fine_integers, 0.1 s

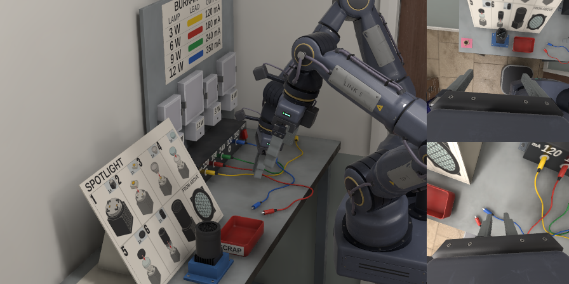R 421 -34 94, 23 11 -97, 42 -91 0, 26. L 236 344 341, 30 -1 -96, 0 -100 0, 110. Base. Camera -178 1613 926, 37 -84 -39, -92 -40 -2
42096,-3351,9412,-29900,-6639,-3899,2565,23595,34358,34077,31013,-27,4687,11000,0,0,0

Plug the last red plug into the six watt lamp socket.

38296,-12,8341,-29257,-8565,-3822,2565,23588,34385,34071,31009,-27,4699,11000,2,-2,-2
